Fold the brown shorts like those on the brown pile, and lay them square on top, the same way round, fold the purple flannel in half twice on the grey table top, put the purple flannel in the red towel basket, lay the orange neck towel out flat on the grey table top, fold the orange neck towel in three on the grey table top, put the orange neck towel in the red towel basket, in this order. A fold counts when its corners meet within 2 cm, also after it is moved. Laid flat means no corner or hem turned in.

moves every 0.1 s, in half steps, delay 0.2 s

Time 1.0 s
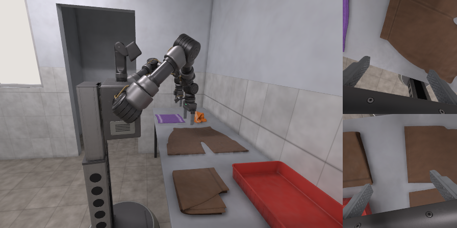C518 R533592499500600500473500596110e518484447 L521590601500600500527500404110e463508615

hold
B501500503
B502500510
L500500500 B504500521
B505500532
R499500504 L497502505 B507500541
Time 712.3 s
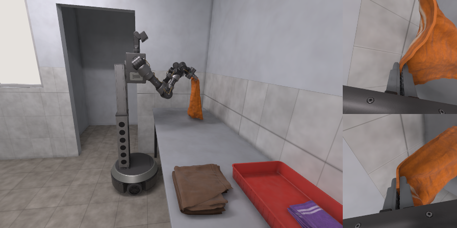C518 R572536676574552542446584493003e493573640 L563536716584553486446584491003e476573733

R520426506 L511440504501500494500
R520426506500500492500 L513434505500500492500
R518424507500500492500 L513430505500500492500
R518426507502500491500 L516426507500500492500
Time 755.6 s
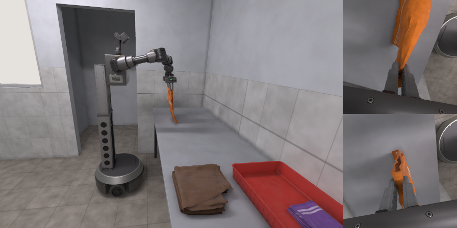C518 R505568663512599501402512486012e478485606 L498569712512599502402512485008e456485759

R448478494e480452490 L447478492500500498500e476444503
R452488493502500500500 L449488492e482464504
R454496493 L454496493
R456500493 L456498493
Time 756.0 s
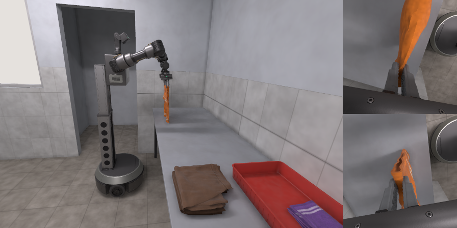C518 R494562661513599501402513486012e474472604 L487562710513599502402514486008e451472759

R456500493 L456500493
R454498495 L454500493
R454498495 L454500495
R452500493 L454498495
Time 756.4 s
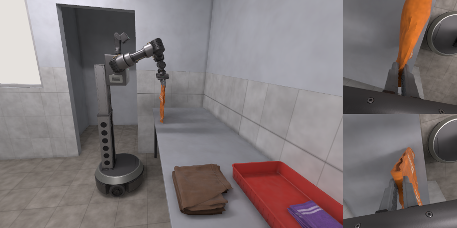C518 R486562660514599502402514486012e473471602 L479562709513599502402514485008e450470760

R454500493 L454498493
R454500493 L454500493
R456500493e493486506 L454500493e496488493
R454500493 L454500493e496486491
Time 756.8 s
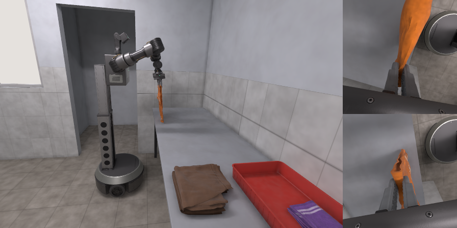C518 R477561659514599502402514486012e472470601 L470561707513599502402514485008e449469761

R454498493 L454498493
R454498495 L456500493
R458500494 L460500494
R466500495 L466500495
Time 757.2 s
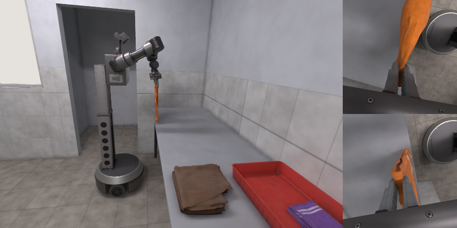C518 R468561657514599502402514486012e471467602 L461561706513599502402514485008e449467760

R473500497 L473500495
R481500498 L481500498
R487500498 L487500498
R494500499
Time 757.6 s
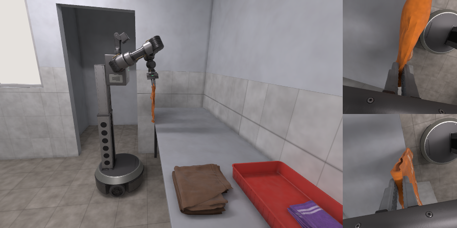C518 R461561656514599502402514486012e471466604 L454561705513599502402514485008e448465758

hold
hold
hold
L498500500
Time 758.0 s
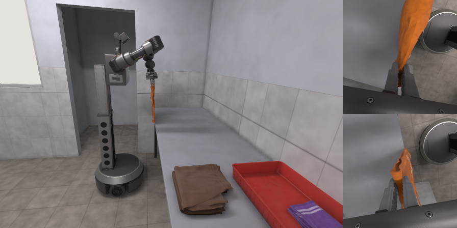C518 R459561656514599502402514486012e470466604 L452562705513599502402513485008e448465757

hold
hold
hold
hold
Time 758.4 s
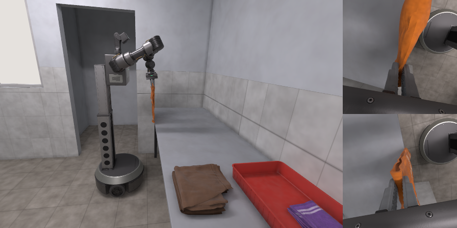C518 R459562656514599502402514486012e470466604 L452562705513599502402513485008e448465757

hold
hold
hold
hold
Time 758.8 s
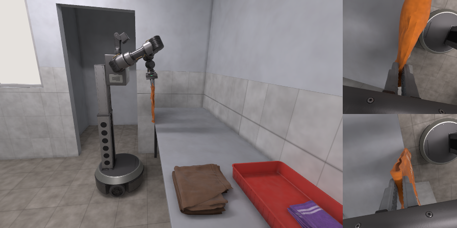C518 R459562656514599502402514486012e470466604 L452562705513599502402513485008e448465757

hold
hold
hold
hold
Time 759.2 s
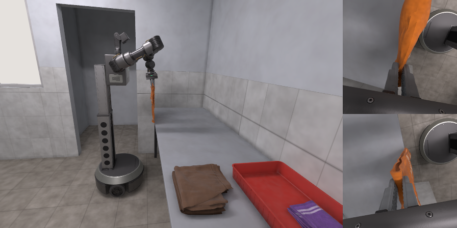C518 R459562656514599502402514486012e470466604 L452562705513599502402513485008e448465757

hold
hold
hold
hold
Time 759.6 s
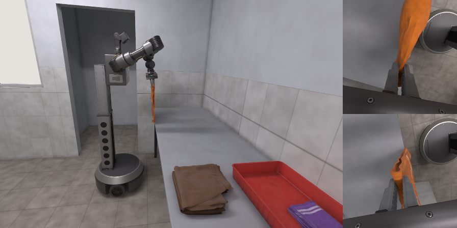C518 R459562656514599502402514486012e470466604 L452562705513599502402513485008e448465757

hold
R500502500 L500502500
R500506500 L500506500
R500512500 L500514500
R498520500 L500520500
R498526500 L500524500
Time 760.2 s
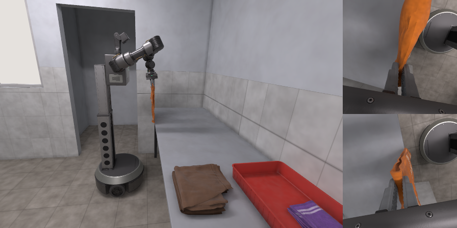C518 R459562656514599502402514486012e471466604 L452562705513599502402513485008e449466757

R500528500 L500526500
R500528500 L500528500
R500528500 L500528500
R504528499 L504528501
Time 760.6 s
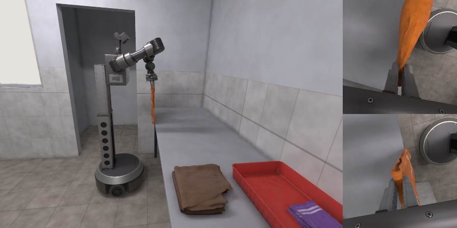C518 R459566656514599502402514486012e473470606 L452566705513599502402513485008e451469756

R508528500 L509528502
R515526501 L515526501
R519522502 L519524502
R523518503 L521518504e502510502
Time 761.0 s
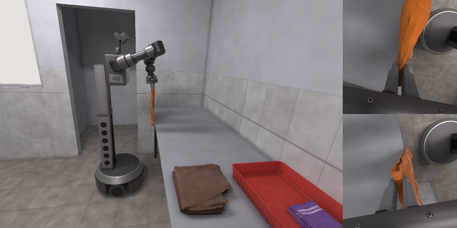C518 R460572656514599502402514486012e475475607 L453572705513599502402513485008e453474756

R525514503 L526514505e501508506
R529510504500500500500 L529510504
R534508505498500502500 L534508505
R540508506 L540508506
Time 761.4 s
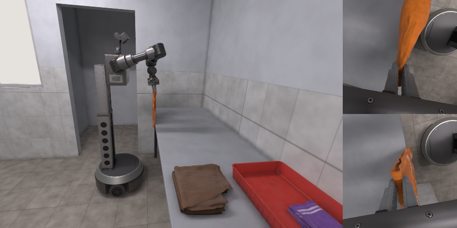C518 R465576657513599502402514486012e476479607 L457576706513599502402513485008e454477756

R542508506e503506493 L542508508500500502500
R544508505e501504496 L544508507
R542508506 L542508506
R542512506500500500500 L542510504
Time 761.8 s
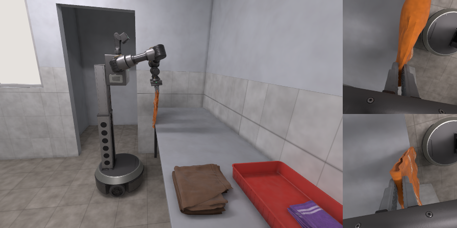C518 R472578658512599501402512486012e477481605 L465578707512599502402513485008e455480758

R542514506 L542514504498500500500
R544516505500500502500 L544516505
R544518507 L544518507
R546520507 L544520507500500502500
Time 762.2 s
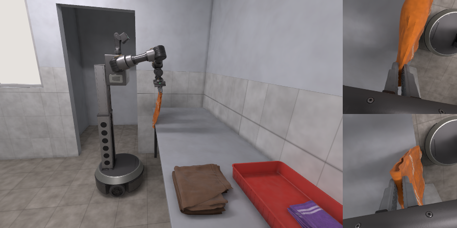C518 R480580659512599501402512486012e478484605 L473580708512599502402512485007e455483759

R546520507 L544522507
R544522505500500500500 L544522507
R542524506 L542524506
R540526506 L542524506500500500500
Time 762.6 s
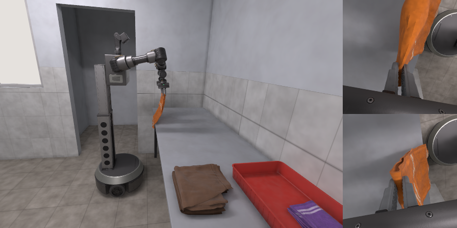C518 R489584660511599501402511486012e479488605 L482584709510599502402510485007e457487759

R538526507500500500500 L540526506e507518486
R536530505500500502500 L538530505e507520486
R536532505 L536534505500500500500e507522486
R536536505 L533536503
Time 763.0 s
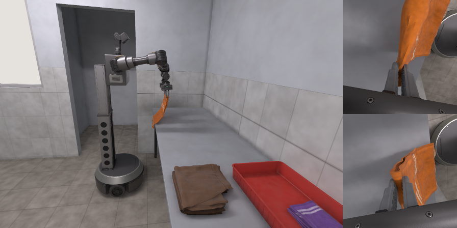C518 R497589662510599501402510486012e480492608 L490589711510600502402510485007e458491757

R534536505500500500500 L534536505500500502500
R534536505 L534534505
R534534505 L534534505
R533532503500500500500 L532532506
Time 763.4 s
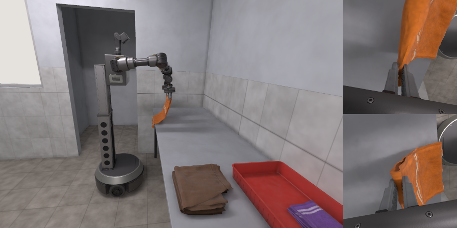C518 R504596663509600501401509486012e481498611 L497596712509600502402509485007e460496754

R531532504e500522522 L532532506
R531530504e499520527 L533530503
R533530503 L533530503
R534528505 L532528506
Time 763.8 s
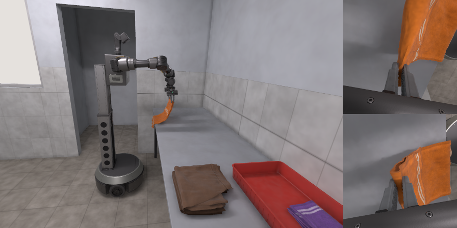C518 R511602664508600501401508486012e481503615 L503602713508600502401509485007e461502751

R531530504 L530528506
R527526505 L529526504
R524522505 L525522503
R517514503 L517516503
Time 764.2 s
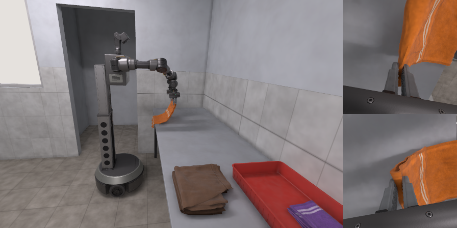C518 R517608664508600501401508486012e481508619 L510608714508600502401509485007e462508746

R513508502 L511508502
hold
hold
L500500500
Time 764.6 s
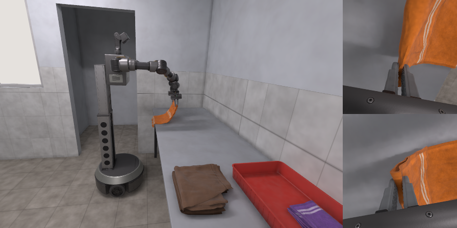C518 R521611665509600501401509486012e480511623 L514612714509600502401509485007e463511743

hold
hold
hold
hold
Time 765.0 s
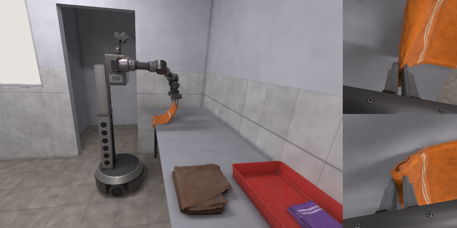C518 R521612665509600501401509486012e480512623 L514612714509600502401509485007e463512743

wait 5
R502500500 L502500502
R506500501 L506500501
R515500503 L515500501
R523500503500500498500 L523500502500500498500
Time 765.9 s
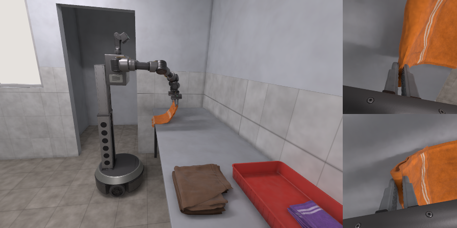C518 R521612665509600501401509486012e480512623 L514612714509600502401509485007e463512743

R527500505499500496500 L527500505
R527500505 L527500505499500496500e500518490
R527500505501500496500 L525500503
R525500503 L526500505501500496500
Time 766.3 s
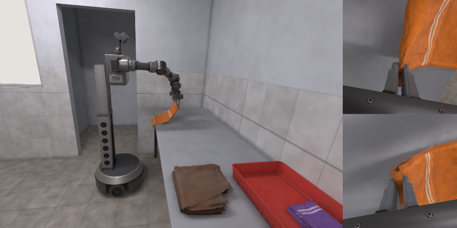C518 R526612666510600501402510486012e480513626 L518612715510600502402510485008e463513740

R527500503501500496500 L527500505
R527502503 L527500503
R527502505e489526529 L527500503502500498500
R526500505499500496500e491528526 L525500503501500496500e496526472
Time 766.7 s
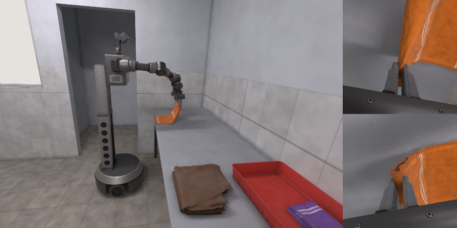C518 R531612666512599502402512486012e479515629 L524612716512599502402512486007e463517736

R519500504 L519502504e497524476
R511500502 L513500502e498514480
R506500499
L502498500
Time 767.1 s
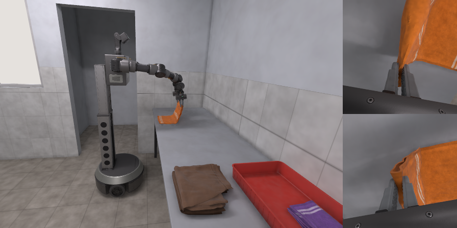C518 R535612667513599501402514486012e477520634 L528612716513599503402513486007e462521731

R500498500
hold
hold
hold
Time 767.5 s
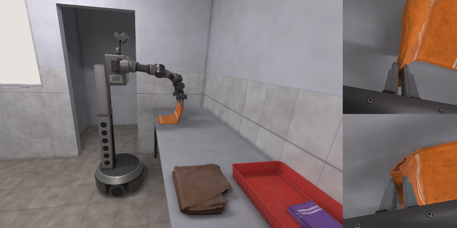C518 R536612667514599501402514486012e477521635 L529612716513599503402514486007e462521729

hold
hold
hold
hold
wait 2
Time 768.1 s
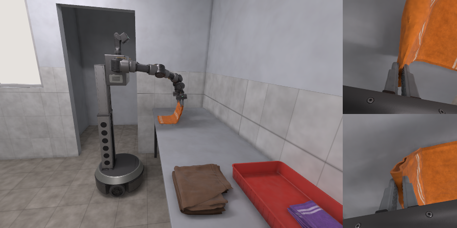C518 R536612667514599501402514486012e477520636 L529612716513599503402514486007e462522729

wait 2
R496500499502500498500 L496500501500500498500
R491502498501500496500 L492502500501500496500
R485502497502500491500 L484502501502500491500
R479500498502500487500 L477502498501500485500
R475498499503500483500 L476498501501500484500
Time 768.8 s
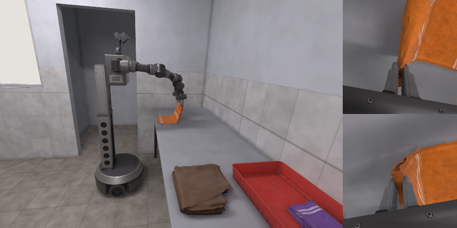C518 R535612667515599502402515486012e478520633 L528612717515599503402515486008e462520732

R473498499503498483500 L475498497500500482500
R473502499503500483500 L475500499503500483500
R475502497503500483500 L473502499503500483500
R475504499503500483500 L475504499503500483500
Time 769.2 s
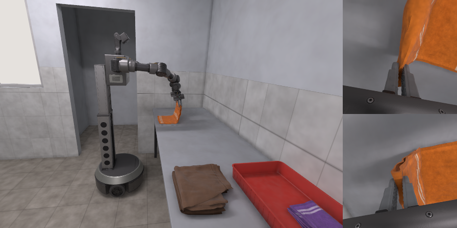C518 R531613667525597503404525486012e480517622 L524613716525597504404525486008e462517745

R475504499503500485500 L475504499501500484500
R475506499503500485500 L475506499501500485500
R475508499503500485500 L475508499501500485500
R475510499501500485500 L476510501503500485500
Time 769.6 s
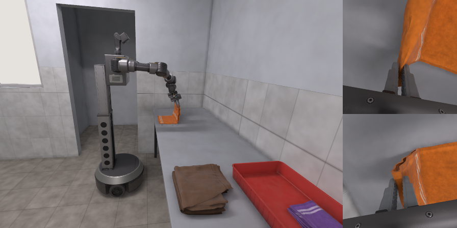C518 R526613666535593505408536486012e481516615 L519613716536593506408536486007e461516753

R475510499501500485500 L475510499503500485500
R475510499502500487500 L475510499502500487500
R475510497502500489495 L474510501502500489500
R475510499502500489495 L476510501502500489500
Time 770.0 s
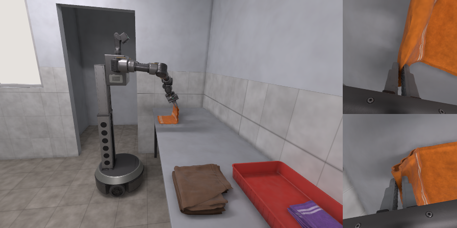C518 R521615666545589506412545487009e481518612 L514615716545589507412545487007e460517756

R475510499502500489500 L475510499502502489500
R475512497500500490500 L475512499502500491500
R475512497500500492500 L475512499502500491500
R475514499500500492500 L475514497502500491500
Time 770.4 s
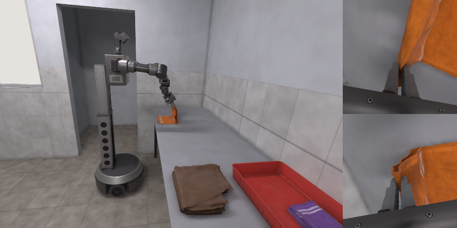C518 R517617666551586507415552488006e481520611 L509617716551586508415552487007e460520758

R477514497502500489500 L475514499500500490500
R477514498502500489500 L477514498500500490500
R477512498502498491500 L477512498502500491500
R477514498500500492500 L477514497502500491500
